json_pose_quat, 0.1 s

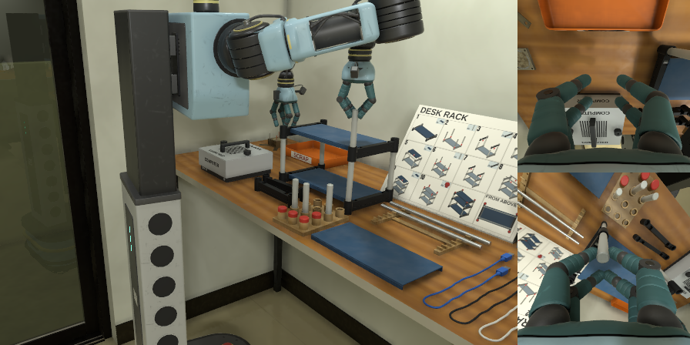R 426 -104 1063, 0 0 -100, -73 68 0, 11, tips 19 -14 130, 19 13 131, -19 6 128, -19 -6 128. L 461 359 937, 0 0 -100, 17 -99 1, 33, tips 19 25 131, 19 -25 131, -19 -25 131, -19 25 131. Base. Camera -323 -1116 1297, 40 86 -31, 91 -42 1
{"right": {"position": [0.426, -0.104, 1.063], "rotation": [0.001, -0.399, 0.917, 0.000], "gripper": 0.011, "thumb": [0.019, -0.014, 0.130], "index": [0.019, 0.013, 0.131], "middle": [-0.019, 0.006, 0.128], "ring": [-0.019, -0.006, 0.128]}, "left": {"position": [0.461, 0.359, 0.937], "rotation": [0.002, 0.996, 0.086, 0.001], "gripper": 0.033, "thumb": [0.019, 0.025, 0.131], "index": [0.019, -0.025, 0.131], "middle": [-0.019, -0.025, 0.131], "ring": [-0.019, 0.025, 0.131]}, "base": [0.000, 0.000, 0.000]}

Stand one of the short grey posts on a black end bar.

{"right": {"position": [0.426, -0.104, 1.055], "rotation": [0.002, -0.399, 0.917, 0.000], "gripper": 0.000, "thumb": [0.019, -0.005, 0.127], "index": [0.019, -0.001, 0.125], "middle": [-0.019, -0.001, 0.124], "ring": [-0.019, 0.001, 0.125]}, "left": {"ring": [-0.019, 0.026, 0.131]}}
